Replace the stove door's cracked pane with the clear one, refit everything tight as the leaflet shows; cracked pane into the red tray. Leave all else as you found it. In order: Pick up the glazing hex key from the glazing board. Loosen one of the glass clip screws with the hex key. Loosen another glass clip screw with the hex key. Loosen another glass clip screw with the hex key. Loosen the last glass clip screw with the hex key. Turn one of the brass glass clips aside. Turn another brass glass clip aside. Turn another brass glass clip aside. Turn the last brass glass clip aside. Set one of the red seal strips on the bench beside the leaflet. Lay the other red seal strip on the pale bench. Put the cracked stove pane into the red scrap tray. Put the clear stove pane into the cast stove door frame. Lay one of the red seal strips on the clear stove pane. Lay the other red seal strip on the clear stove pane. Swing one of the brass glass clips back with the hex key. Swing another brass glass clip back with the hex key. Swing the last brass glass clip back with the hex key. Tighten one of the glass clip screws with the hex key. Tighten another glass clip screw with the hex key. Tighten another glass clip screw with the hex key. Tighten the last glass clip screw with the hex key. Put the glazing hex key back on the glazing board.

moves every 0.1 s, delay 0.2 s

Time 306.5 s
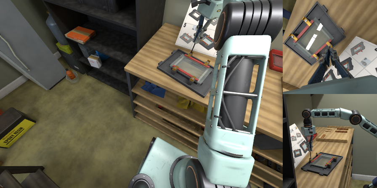C557 R575592398500600500471500596004e552532313 E530558

R500503500500545500500
R500503500500551500500
R500503501499553500500
R500503500499553500500
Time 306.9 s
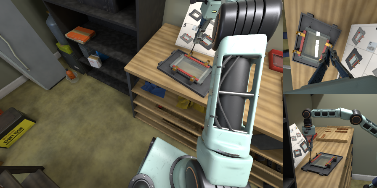C557 R575592398500600501530499596004e550532313 E530558

R500502500500553500500
R500502500500552500500
R500502500499552500500e492505504
R500502500499553500500
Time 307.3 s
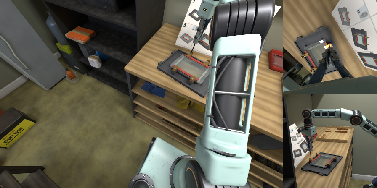C557 R575592398500600501588500547004e548532314 E530558

R500502500500553500500
R500502500500552500500
R500502500499553500500
R500502500499552500500
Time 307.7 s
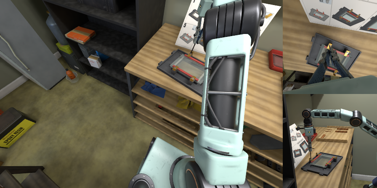C557 R575592397500600501596501471004e545533315 E530558

R500502500500552500500
R500502500500551500500
R500502501499553500500e493507503
R500502501499553500500
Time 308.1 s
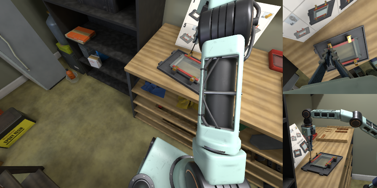C557 R576592397500600501548501412004e544534316 E530558

R499502500500552499500
R499502500500552499500
R500502500500549500500
R500502501499531500500
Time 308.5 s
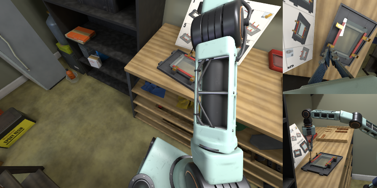C557 R575593397500600501472501404004e541536317 E530558

R500502500500510500500
hold
R500502500500500500500
hold
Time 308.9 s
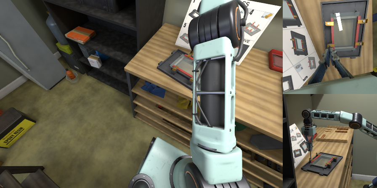C557 R575593397500600501447501415004e541536317 E530558

hold
R500497500
R500493500500496500500
R500493500500479500500
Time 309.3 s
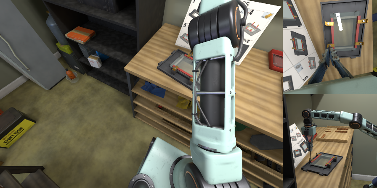C557 R575592397500600500447500415004e541536317 E530558

R500497500500460500500
R500500500500451501500
R500500500500451500500e503499500
R501500500500451500500
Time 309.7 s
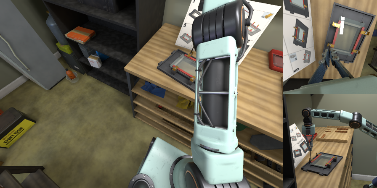C557 R575591397500600500494500400004e543536317 E530558

R499500500500453500500
R500499500500471500500
R500500500500489500500
hold
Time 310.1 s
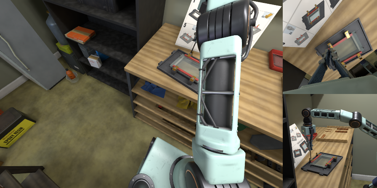C557 R575590397500600500553500415004e544535316 E530558

hold
R501501499
R501503499
R500505499
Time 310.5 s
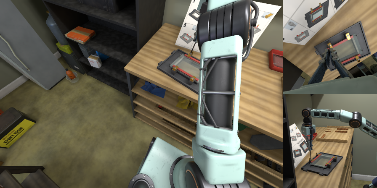C557 R575591397500600500554500416004e544535316 E530558

R500506500500501500500
R500505500500508500500
R500505500500517500500
R500505501499531500500
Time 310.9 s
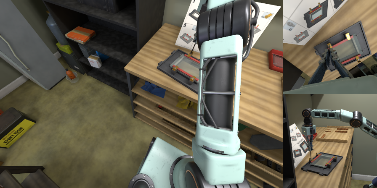C557 R576592397500600501550500413004e544534316 E530558

R500505501499540500500
R500505501500529500500
R500505501500512500500
hold
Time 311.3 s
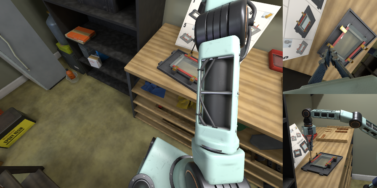C557 R576592397500600500508501400004e543535316 E530558

hold
R500500501
R500495501
R500492500
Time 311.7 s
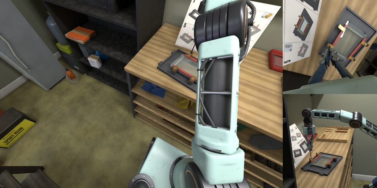C557 R576592397500600500505500400004e544535317 E530558

R500492500
hold
R500499500
hold
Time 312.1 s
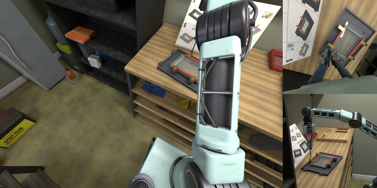C557 R576589397500600500505500400004e545536317 E530558

hold
hold
R499505500
R499509500e493502501
